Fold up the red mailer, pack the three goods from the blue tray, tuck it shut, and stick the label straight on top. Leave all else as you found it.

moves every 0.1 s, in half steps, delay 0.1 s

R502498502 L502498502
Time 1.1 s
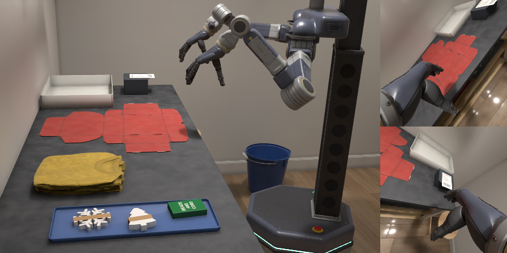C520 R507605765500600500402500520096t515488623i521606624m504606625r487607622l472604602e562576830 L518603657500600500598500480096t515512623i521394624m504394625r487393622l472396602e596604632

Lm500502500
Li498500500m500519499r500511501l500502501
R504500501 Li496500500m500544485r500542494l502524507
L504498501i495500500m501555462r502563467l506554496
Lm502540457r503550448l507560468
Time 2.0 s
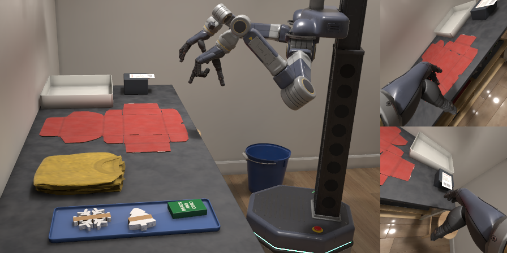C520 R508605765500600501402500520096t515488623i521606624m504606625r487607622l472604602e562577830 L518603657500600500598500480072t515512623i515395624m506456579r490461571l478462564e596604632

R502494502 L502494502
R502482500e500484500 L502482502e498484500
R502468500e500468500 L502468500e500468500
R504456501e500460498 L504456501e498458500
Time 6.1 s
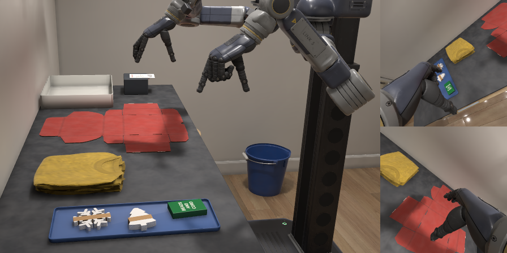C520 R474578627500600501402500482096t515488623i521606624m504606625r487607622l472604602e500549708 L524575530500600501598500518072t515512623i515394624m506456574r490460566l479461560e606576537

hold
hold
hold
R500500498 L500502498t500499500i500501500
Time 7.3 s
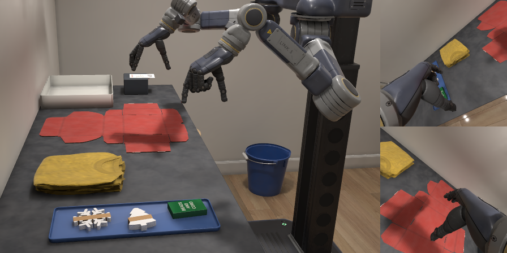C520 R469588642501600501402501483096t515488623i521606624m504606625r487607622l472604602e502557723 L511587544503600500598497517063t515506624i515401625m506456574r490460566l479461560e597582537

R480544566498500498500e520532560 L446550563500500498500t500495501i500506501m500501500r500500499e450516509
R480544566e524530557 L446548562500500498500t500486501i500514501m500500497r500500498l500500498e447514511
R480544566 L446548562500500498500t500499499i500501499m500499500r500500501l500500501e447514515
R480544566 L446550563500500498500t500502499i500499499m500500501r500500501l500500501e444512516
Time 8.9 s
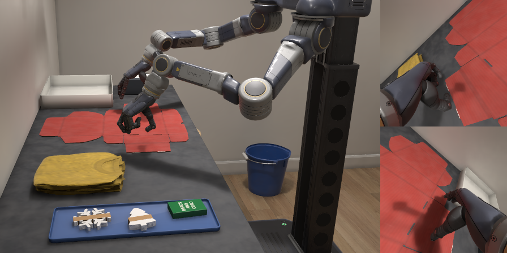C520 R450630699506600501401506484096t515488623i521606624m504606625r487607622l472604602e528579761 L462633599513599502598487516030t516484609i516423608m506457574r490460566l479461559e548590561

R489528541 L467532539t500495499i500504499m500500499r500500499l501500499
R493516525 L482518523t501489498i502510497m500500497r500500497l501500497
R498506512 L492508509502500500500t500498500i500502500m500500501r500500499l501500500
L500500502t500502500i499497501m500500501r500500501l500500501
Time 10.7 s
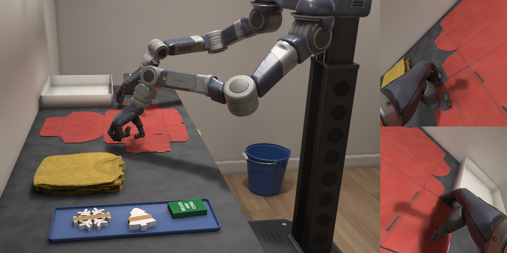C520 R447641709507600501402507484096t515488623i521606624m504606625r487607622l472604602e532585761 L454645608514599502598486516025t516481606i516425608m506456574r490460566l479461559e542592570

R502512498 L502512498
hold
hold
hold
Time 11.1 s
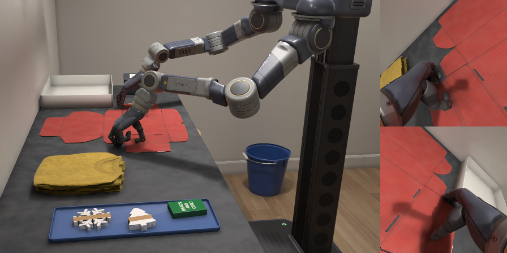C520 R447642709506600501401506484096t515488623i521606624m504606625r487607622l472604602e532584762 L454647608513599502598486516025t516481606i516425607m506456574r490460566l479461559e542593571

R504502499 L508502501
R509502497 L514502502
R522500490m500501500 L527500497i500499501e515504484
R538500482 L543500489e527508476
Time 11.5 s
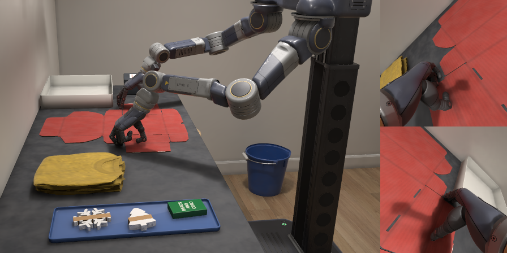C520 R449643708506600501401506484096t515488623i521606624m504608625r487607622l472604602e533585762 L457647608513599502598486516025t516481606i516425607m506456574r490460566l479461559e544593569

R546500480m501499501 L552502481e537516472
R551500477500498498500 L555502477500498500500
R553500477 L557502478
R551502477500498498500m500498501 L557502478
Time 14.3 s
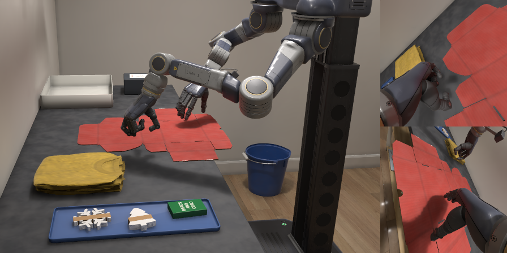C520 R511636667483598507447496415096t515488623i522606624m504606625r487607622l472604602e537586764 L466631593526597505595474518025t516481606i516425608m506456574r490460566l479461559e547586559

R541500465504466509500 L457484504501500496500
R541500467504466509500 L457484504
R541500467503464507500 L457482504500500498500
R541500467503464507500 L459482505501500496500
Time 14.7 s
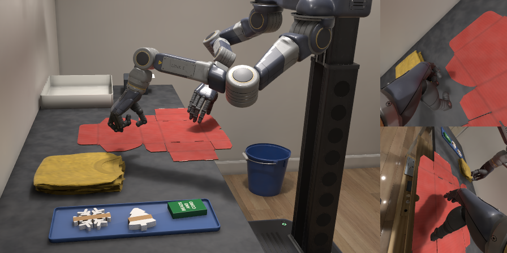C520 R518636660476597504469496405096t515488623i522606624m504606625r487607622l472604602e532585761 L457628593528596506594471518025t516481606i516425608m506456574r490460566l479461559e540582563

R541498467504466509500e459486468 L459484505501500496500
R541498465503466509500e458484464 L457484504501500496500
R539500466503468507500e462488463 L459484503501500496500
R536500472503470507500 L463484504501500496500
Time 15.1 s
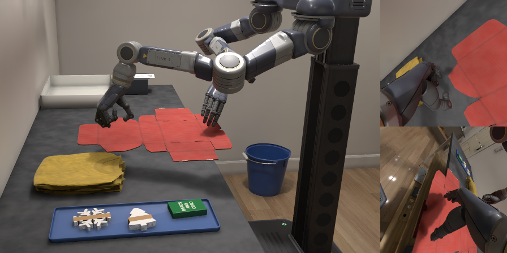C520 R527636651469595499498499400096t515488623i522606624m504606625r487607622l472604602e521582752 L446624595533594507593467518025t516481606i516425608m506456574r490460566l479461559e529573574

R528498479503478507500 L473488501
R519498487501486504500 L486492501
R509500494
R502500498
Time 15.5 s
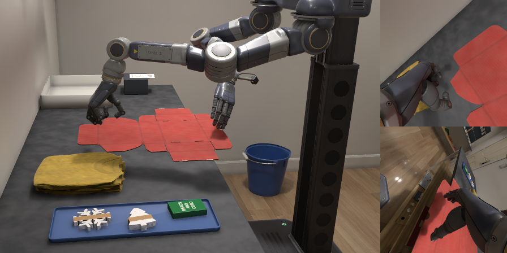C520 R531636648466594496510500401096t515488623i522606624m504606625r487607622l472604602e518581748 L441622595534594507592466517025t516481606i516425608m506456574r490460566l479461559e526569580

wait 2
L502498500
hold
R502500500
hold
R502500502
hold
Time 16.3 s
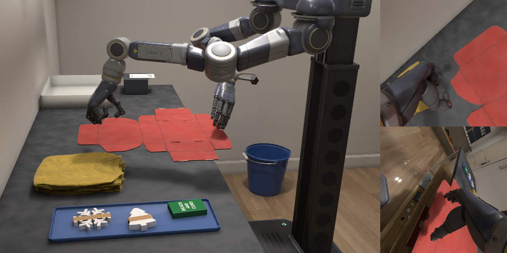C520 R531636648466594496510500401096t515488623i522606624m504606625r487607622l472604602e518581748 L441622595533594506592466518025t516481606i516425608m506456574r490460566l479461559e526569580

R502500500
hold
R497506506 L501502504
R489516514 L496508509
R486524520 L494514513
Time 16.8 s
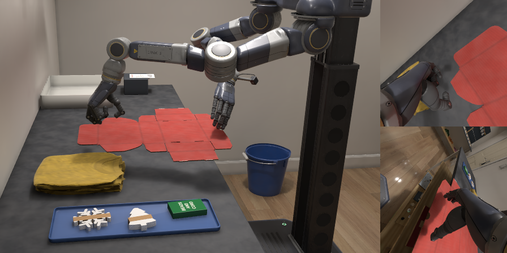C520 R531637648466594496510500401096t515488623i522606624m504606625r487607622l472604602e518581749 L441622595533594506592466518025t516481606i516425608m506456574r490460566l479461559e526569581

R487532518 L491516515500500502500
R492534511 L491516515
R499534504 L494514513500500502500
R502526500 L496524509499500504500
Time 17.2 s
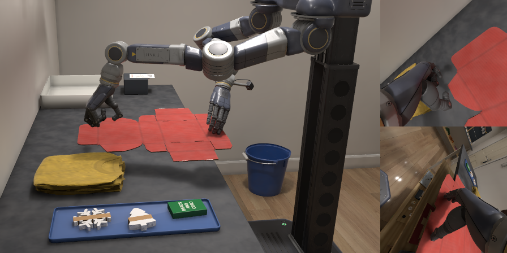C520 R528644652466594496510500401096t515488623i521606624m504606625r487607622l472604602e522582753 L438627599533594506593467518025t516481606i516425608m506456574r490460566l479461559e524569586

R502514500 L501546504499500504500
Rm501500500 L508554499499500504500
L516548501
L526530503500500498500
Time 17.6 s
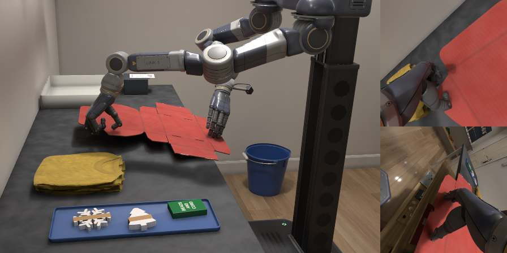C520 R528647652466594496510499401096t515488623i521606624m503607625r487607622l472604602e523583754 L438635600531595506593469518025t516481606i516425608m506456574r490460566l479461559e525573587

R502500500 L537512507501500494500
R502492500m502499500 L534502504501500494500e512510476
R500478500502502498500 L518500501e504500489
R496472497501506496500 Li500500499
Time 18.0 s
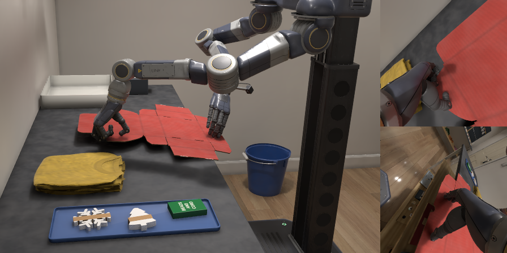C520 R528645652466594496510499400096t515488623i521606624m505606625r487607622l472604602e522581754 L445639600534594506592466518026t516481606i516425608m506456574r490460566l479461559e528578581

R492474497499514494500m499500500
R486478498497522491500
R481482495496530487500
R479486494497534485500
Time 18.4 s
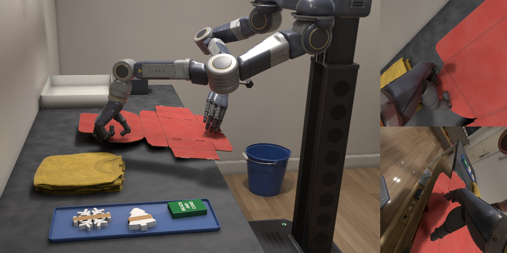C520 R525640651471596499497498400096t515488623i521606624m504606625r487607622l472604602e523583753 L445639601534594506592466517026t516481606i516425607m506456574r490460566l479461559e528578581

R476488496497534485500 L502498500
R476488496494534487500 Lm500500501
R476488496494534487500
R476488496497534485500
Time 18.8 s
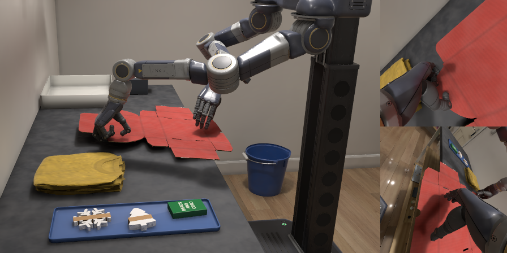C520 R521638650482598501473496404096t515488623i521606624m504606625r487607622l472604602e525588753 L445639601534594506592466517026t516481606i516425607m506456574r490460566l479461559e528578581

R478488496497532485500e501516484
R478488496496532487500e500514486
R478488496496532487500
R482490497496526489500
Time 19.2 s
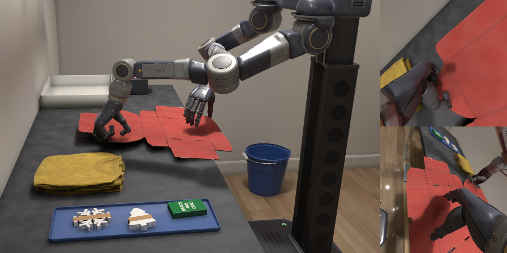C520 R515635649495600501447498415096t515488623i521606624m504606625r487607622l472604602e526593749 L445639601534594506592466517026t516481606i516425607m506457575r490460566l479461559e528577581

R488494498497518493500
R494496499499510496500
Lm500500499
Li500501500
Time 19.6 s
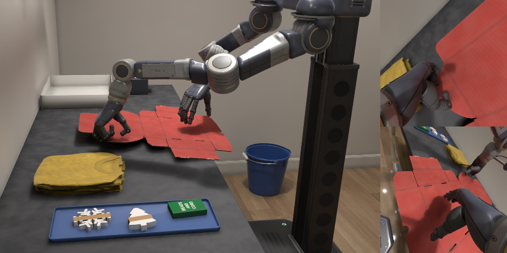C520 R512634649500600500437500423096t515488623i521606624m504606625r487607622l472604602e527595747 L445639601534594506592466517026t516481606i516424607m506457575r490460566l479461559e528577581

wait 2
Rt505503501i500502499m500501500
Rt533524502i501508496m500508499r500503499
Rt556554489i503523487m500525494r499512496l498504497 Lm500500501
Rt552579469i504530480m500538484r497524488l494507495
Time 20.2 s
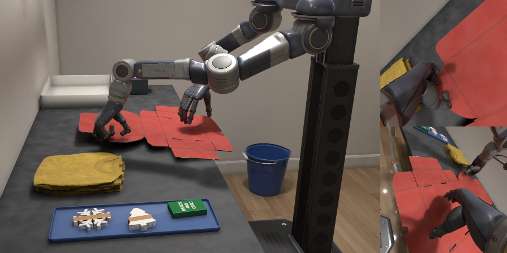C520 R513634649500600500437500422096t537501626i522611622m504612625r487609621l472605602e527595747 L445639601534594506592466517025t516481606i516425608m506456574r490460566l479461559e528577581

Rt515587454i504526479m500534480r496527484l491513489
Rt486564462m501516488r497519487l491515486
Rt478533481i501507493m501508492r498510492l494511489
Ri501503497m500504496r499508492
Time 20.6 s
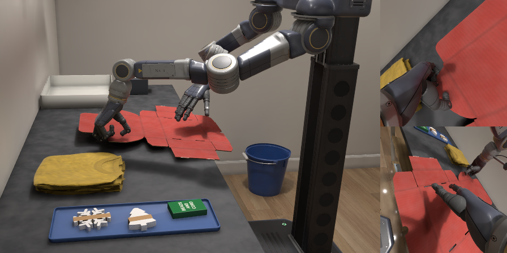C520 R513634649500600500437500422034t567596578i526641599m504649606r483638605l463616593e527595747 L445639601534594506592466517025t516481606i516425608m506457575r490460566l479461559e528577581

Rt492504498l498504496
R502502498500502500500m500502498l498505494
R503506494500508502500i500500499m500501499
R504514489500514502500t500501500i500500499 Li500499500
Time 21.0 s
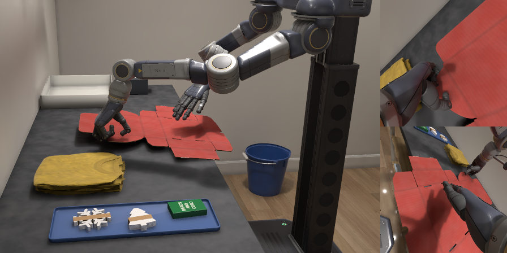C520 R512634649500600500436500423029t556603575i527642599m504653602r483644598l461620588e527596746 L445639601534594506592466517025t516481606i516425608m506457575r490460566l479461559e528577581

R503522482500522502500t500501500i500499500
R502528478498528502500i500503496
R502530476498532502500
R504532476500534502500t501500500e511538449 Li500501499
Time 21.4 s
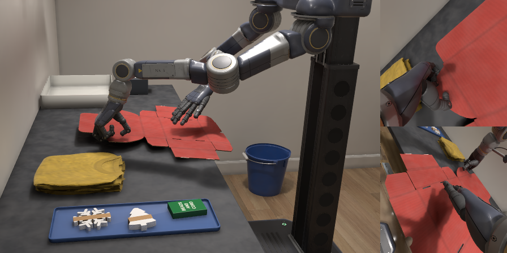C520 R513639645499600499425499434027t556604575i527639602m504653602r483644598l460621588e529602741 L445639601534594506592466517026t516481606i516424608m506457575r490460566l479461559e528577581

R505532474499534504500
R504532480499526504500
R504532491500514502500t499500500
R503532496t498501500i500499500 Lm500500499
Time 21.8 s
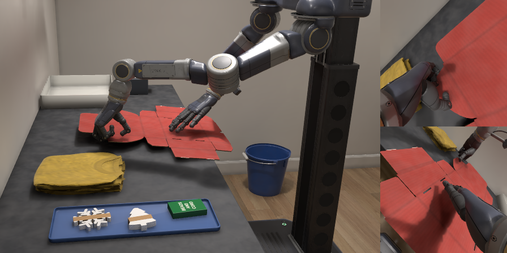C520 R513646640497600499411497454029t557603574i526641601m504653602r483644598l460621588e532610730 L445639600534594506592466517026t516481606i516425607m506457575r490460566l479461559e528578581

R502532500500502500500i500503496 Li500501500
R502526502t500501500 L508488503500500502500
R502518502t500500499i500503496 L517468505499500506500
Rt501500500i501502497l501500500 L523456506498500510500
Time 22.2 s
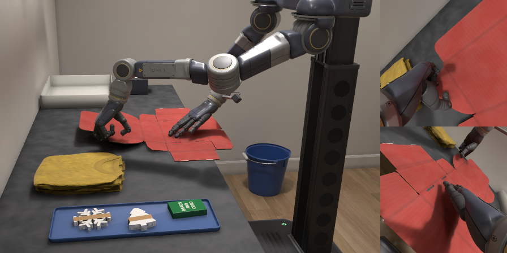C520 R513651639495600498410494456030t556604574i526642598m504656599r483645597l460621588e535612730 L445638601533594506592466518026t516481606i516424608m506456574r490460566l479461559e529578580

L526454505498500512500
Ri501501497m501497504 L531454506498502512500
Ri501501497l499500500 L539450509498504514500m500500501
Rt499500500i501501497m501496505l499503496 L549444511499508516500i501505499e535504449
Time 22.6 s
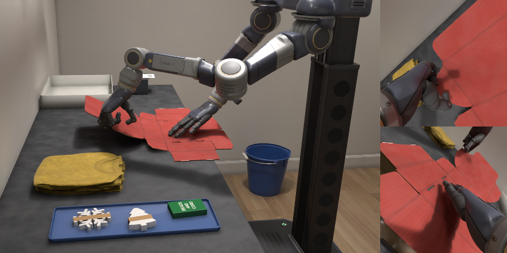C520 R513652639494600497410493456031t557604574i527643597m504656598r483645597l461620589e535612731 L451627601523597504596477518027t516481606i516422608m506456574r490460566l479461559e536580568

Rt499500500i501501497m500495506r499499501 L561438511499514518500
Ri500501496m500495507 L569440512499516518500i501507498
Ri500502495m500494507 L575446513499516518500i501508498
L580454516500516514500i501509498
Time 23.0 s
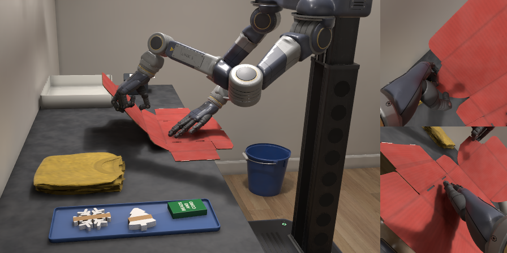C520 R513652639493600497410493457032t556604574i527644596m504656599r482645597l461621588e535612731 L461615603510600501599490510028t516481606i516421608m506457574r490460566l479461559e543581559

Ri500500501m501495506 L584462517500518510500e544510467
Ri500498503m501493508r500499501 L586470517499518504500i501509497e544508467
Ri500498504m501492509 L588478518500516500500e539508476
L588486518500516498500i501506498e540512479
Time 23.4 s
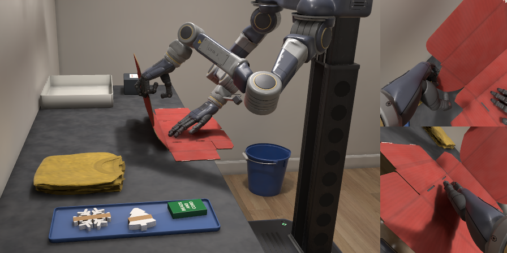C520 R513652639493600497410493457031t556604574i527644595m504656599r482645597l461621588e535612731 L480604606499600500600501497025t516481606i516426607m506457574r490460566l479461559e556584550

Rm501491510r500499501 L591496516500516498500e544516481
L589504516500518498500i500502500e548520484
Rm500490511 L583510515500522498500
L577516512500526498500i500499501
